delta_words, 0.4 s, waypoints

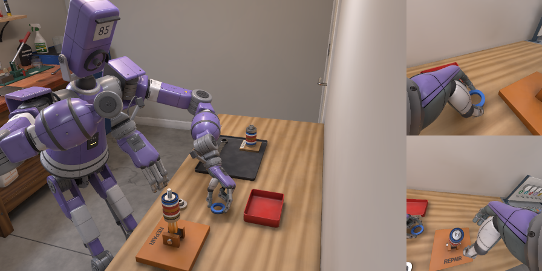R -153 494 745, 9 97 23, 64 12 -76, 66, tips 15 6 125, 21 87 125, 4 88 126, -12 88 122. L 22 732 899, -25 86 -44, -87 0 49, 28, tips 15 -17 125, 15 -75 126, 7 -44 63, -10 -43 56. Base. Camera 775, -2 45 89, 100 4 0

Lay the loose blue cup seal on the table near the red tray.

R right 6 down 22 near 5 tipnear 14 ccw 3 tipleft 6 open 1t500499500i500500500m500500500r500501500 L down 28 tipaway 0 close 15t501490499i501511499m500500500r500501501 B500500500
